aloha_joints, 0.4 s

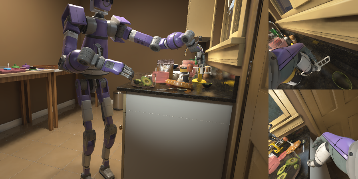R joints 36 18 -2 83 77 -71 9, 519 -98 1004, -18 86 -47, 98 20 0, 48, tips 15 15 124, 21 79 126, 4 78 125, -12 79 121. L joints 74 42 -42 60 18 -93 100, 591 493 1049, 26 2 -97, 8 -100 0, 12, tips 15 -32 124, 24 -57 125, 7 -61 126, -10 -43 56. Torso joints 518. Base. Camera 1251 -650 1099, -76 63 -19, 63 78 4
[1.285, 0.733, -0.733, 1.049, 0.318, -1.627, 1.751, 0.12, 0.015, -0.032, 0.124, 0.024, -0.057, 0.125, 0.007, -0.061, 0.126, -0.010, -0.043, 0.056, 0.629, 0.306, -0.040, 1.449, 1.338, -1.240, 0.165, 0.50, 0.015, 0.015, 0.124, 0.021, 0.079, 0.126, 0.004, 0.078, 0.125, -0.012, 0.079, 0.121, 0.518, 0.000, 0.000, 0.000]

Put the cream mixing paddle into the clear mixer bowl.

[1.162, 0.885, -0.670, 1.507, 0.432, -1.794, 1.737, 0.00, 0.016, -0.043, 0.121, 0.023, -0.054, 0.124, 0.006, -0.053, 0.123, -0.010, -0.043, 0.056, 0.628, 0.306, -0.040, 1.450, 1.338, -1.240, 0.165, 0.50, 0.015, 0.016, 0.124, 0.021, 0.078, 0.126, 0.004, 0.078, 0.125, -0.012, 0.079, 0.121, 0.518, 0.000, 0.000, 0.000]
